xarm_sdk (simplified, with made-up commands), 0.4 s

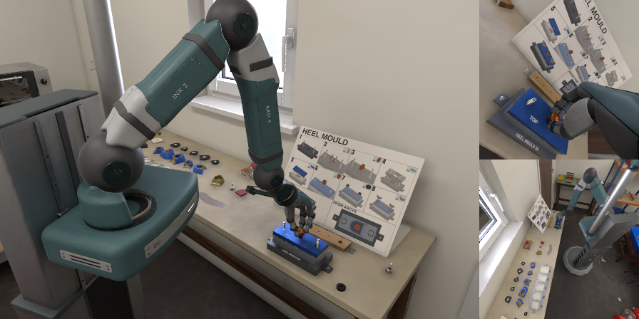R 365 343 88, 15 -9 -98, 49 87 0, 14, tips 15 32 124, 24 60 126, 6 62 125. Base. Camera 479 -449 682, -31 85 -43, 94 34 -2
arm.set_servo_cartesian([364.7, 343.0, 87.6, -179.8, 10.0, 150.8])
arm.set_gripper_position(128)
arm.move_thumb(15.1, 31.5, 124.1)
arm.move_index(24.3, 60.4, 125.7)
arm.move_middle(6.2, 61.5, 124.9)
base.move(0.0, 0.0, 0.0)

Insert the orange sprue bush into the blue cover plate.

arm.set_servo_cartesian([364.8, 343.0, 82.3, -179.9, 9.9, 150.9])
arm.set_gripper_position(0)
arm.move_thumb(18.6, 56.2, 114.9)
arm.move_index(21.1, 45.0, 119.7)
arm.move_middle(5.8, 50.6, 119.9)
